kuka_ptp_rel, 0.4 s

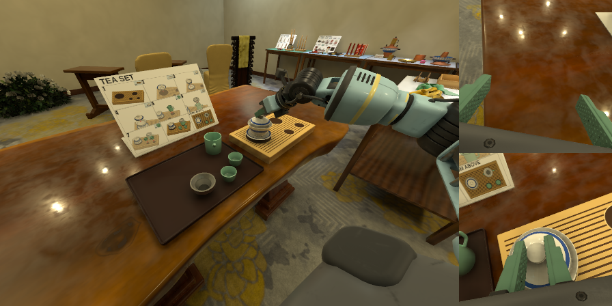R joints 136 74 -94 97 -109 51 30, 661 -473 900, 75 0 -66, 0 -100 1, 22. L joints 98 79 -45 128 -116 65 38, 557 349 936, 79 -13 -60, -20 -98 -4, 105. Torso joints 252. Base. Head -33 38. Camera 233 -47 1165, 66 -43 -61, -55 -84 0

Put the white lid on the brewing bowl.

R: PTP_REL {A1 1.05, A2 0.10, A3 -3.89, A4 -0.08, A5 -0.48, A6 -3.07, A7 1.14}
R: GRIP(41.4)
